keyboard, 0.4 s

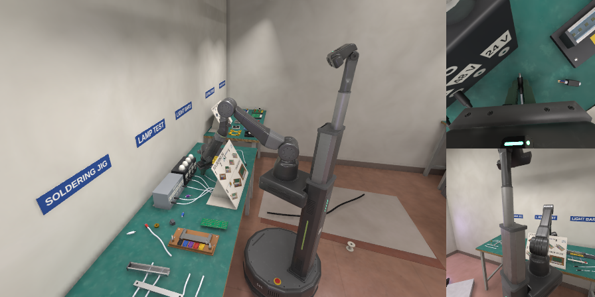R -158 872 1388, -18 96 21, 75 0 66, 10. Base. Camera 1666, 0 43 90, 100 1 0

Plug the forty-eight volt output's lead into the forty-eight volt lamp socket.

> a5 r25 s4 q5 x10
